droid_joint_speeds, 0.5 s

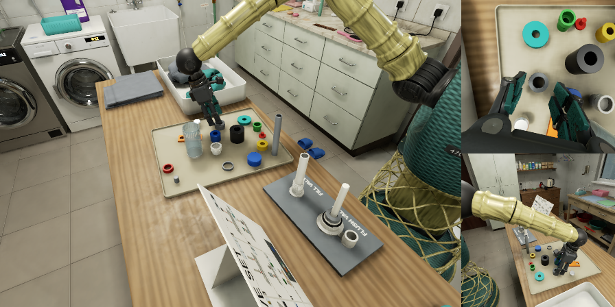R joints 147 38 -14 80 -20 -76 16, 662 -666 62, -24 19 -95, 62 79 0, 55. Torso joints 457. Camera 1102 39 612, -43 -60 -67, -79 61 -3

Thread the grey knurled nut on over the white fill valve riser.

[-0.01, 0.00, 0.00, -0.01, 0.00, 0.01, -0.01, 0.51, 0.000]
